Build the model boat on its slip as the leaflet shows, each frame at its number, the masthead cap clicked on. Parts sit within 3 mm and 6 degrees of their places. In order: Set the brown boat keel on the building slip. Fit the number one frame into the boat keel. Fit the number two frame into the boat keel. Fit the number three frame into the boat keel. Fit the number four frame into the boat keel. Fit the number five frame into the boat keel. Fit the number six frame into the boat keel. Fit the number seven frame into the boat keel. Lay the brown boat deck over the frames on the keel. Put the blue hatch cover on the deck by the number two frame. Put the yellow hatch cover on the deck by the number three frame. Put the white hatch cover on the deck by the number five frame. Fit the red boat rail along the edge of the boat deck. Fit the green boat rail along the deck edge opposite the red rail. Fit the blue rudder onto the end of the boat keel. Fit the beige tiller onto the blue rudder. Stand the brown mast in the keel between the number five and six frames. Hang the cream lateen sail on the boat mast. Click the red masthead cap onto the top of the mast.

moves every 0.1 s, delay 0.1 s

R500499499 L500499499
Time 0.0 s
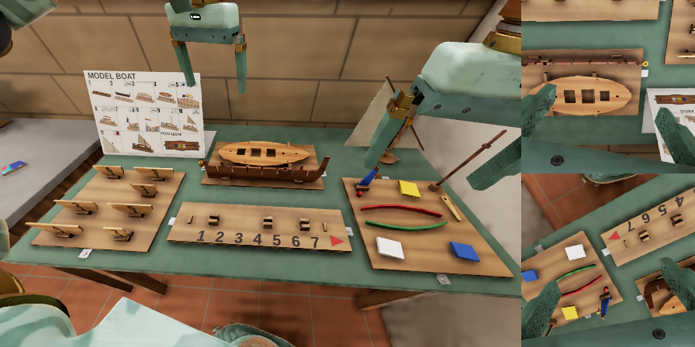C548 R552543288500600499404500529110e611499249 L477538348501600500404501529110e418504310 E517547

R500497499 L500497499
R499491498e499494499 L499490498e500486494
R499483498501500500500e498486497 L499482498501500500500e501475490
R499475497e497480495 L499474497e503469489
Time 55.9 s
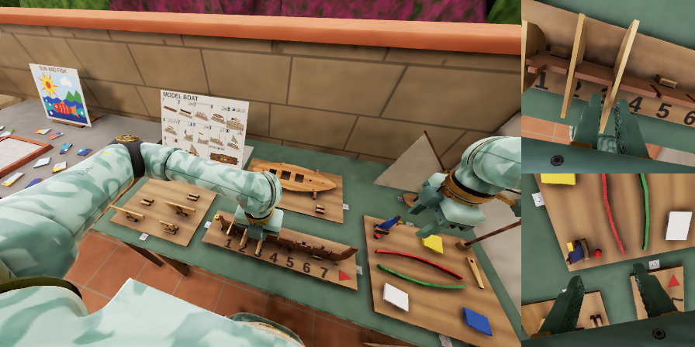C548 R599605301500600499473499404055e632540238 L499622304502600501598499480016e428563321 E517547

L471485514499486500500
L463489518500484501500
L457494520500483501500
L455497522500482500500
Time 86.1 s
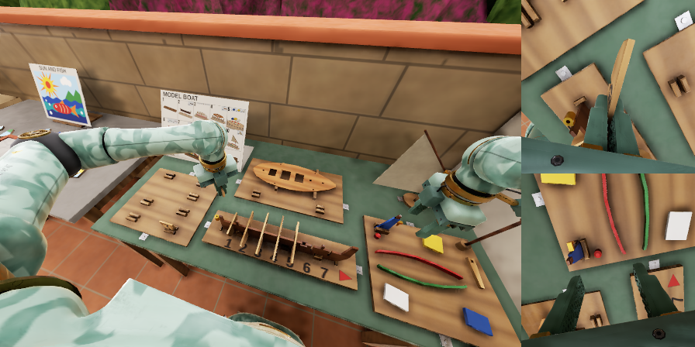C548 R599605301500600499473499404055e632539238 L472616334500600500589500546004e401556312 E517547

L547499469500516499500
L546499470500515500500
L546499470500515500500
L546500469500515500500
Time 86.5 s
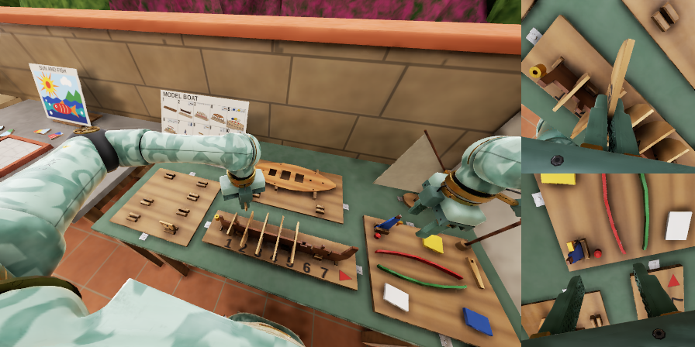C548 R599605301500600499473499404055e632539238 L494616320500600501597500522004e422559320 E517547

L546500470500515499500
L545500470499515499500
L545499470499515499500
L545500470500515499500
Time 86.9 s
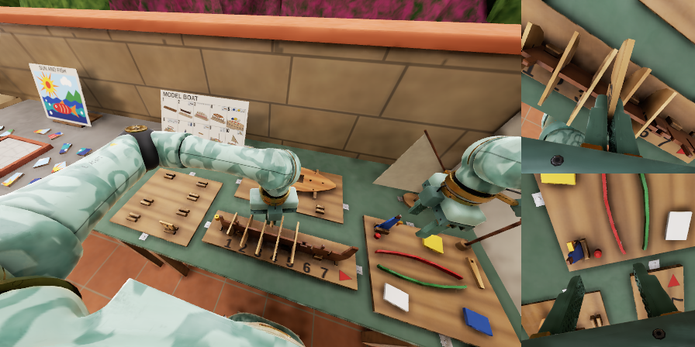C548 R599605301500600499473499404055e632539238 L511616308500600500600500503004e437560323 E517547

L544501471500515499500e549507493
L540502474500513500500e544508491
L535502477500511499500e539507490
L528504481500509499500e530508490
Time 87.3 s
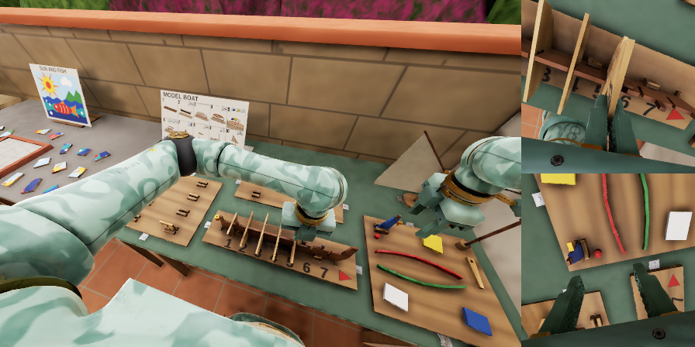C548 R599605301500600499473499404055e632539238 L530617296500600500598500481004e462563320 E517547

L522506485500508499500
L513509491500506499500
L506510496
L502507498500501500500
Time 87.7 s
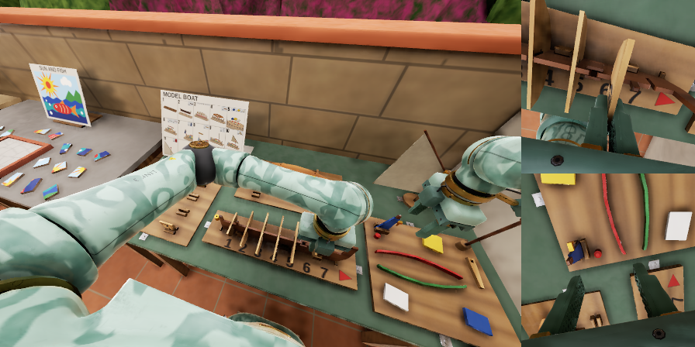C548 R599605301500600499473499404055e632539238 L537621291501600500596499473004e468566317 E517547

hold
hold
L499499500
hold
